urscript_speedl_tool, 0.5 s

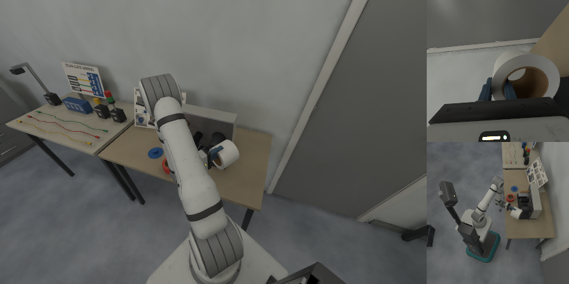R 34 582 542, 78 -2 62, 1 100 2, 23. Base. Head -46 44. Camera 842, 0 70 72, 100 0 0

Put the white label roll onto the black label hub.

speedl(in_tool([-0.078, 0.083, -0.073, -0.03, -0.68, 0.00]), a=5)
rq_move(217)
set_base([0.000, 0.000, 0.000])
set_head([0.00, 0.00])
